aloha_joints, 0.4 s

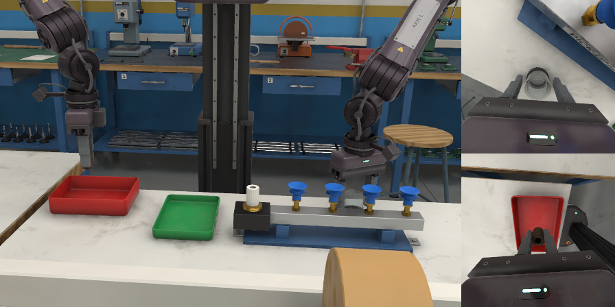R joints 78 61 -125 113 -49 -22 37, 322 -274 105, 0 0 -100, -99 -14 0, 23. L joints 40 62 -89 96 -46 -25 140, 329 313 27, 1 0 -100, 46 -89 0, 64. Torso joints 931. Base. Camera 1301 107 475, -94 -6 -33, -7 100 1
[0.703, 1.086, -1.555, 1.670, -0.803, -0.441, 2.451, 0.58, 1.360, 1.071, -2.177, 1.967, -0.848, -0.376, 0.651, 0.21, 0.931, 0.000, 0.000, 0.000]

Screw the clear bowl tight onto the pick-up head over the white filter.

[0.703, 1.087, -1.555, 1.671, -0.802, -0.441, 2.450, 0.35, 1.360, 1.071, -2.177, 1.968, -0.848, -0.377, 0.651, 0.12, 0.931, 0.000, 0.000, 0.000]
